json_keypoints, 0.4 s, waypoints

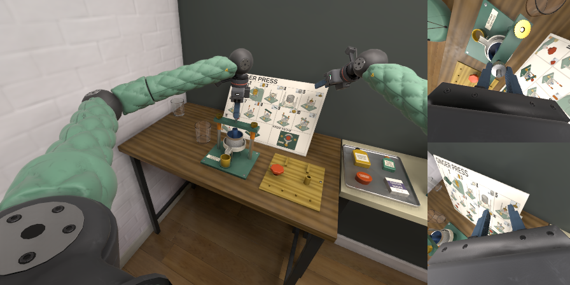R 1059 250 319, 47 65 -60, 81 -58 1, 39. L 764 480 225, -1 0 -100, 87 50 0, 29. Base. Head 41 35. Camera 133 64 610, 61 53 -58, 65 -76 0
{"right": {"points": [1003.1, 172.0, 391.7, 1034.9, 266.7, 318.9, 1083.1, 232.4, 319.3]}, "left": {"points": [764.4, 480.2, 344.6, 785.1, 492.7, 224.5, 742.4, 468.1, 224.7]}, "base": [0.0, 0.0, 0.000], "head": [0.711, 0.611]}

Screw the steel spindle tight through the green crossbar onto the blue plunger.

{"right": {"points": [1003.2, 172.0, 391.6, 1035.0, 266.7, 318.9, 1083.2, 232.3, 319.3]}, "left": {"points": [764.8, 480.6, 335.0, 782.8, 491.7, 215.0, 745.3, 470.0, 215.1]}}
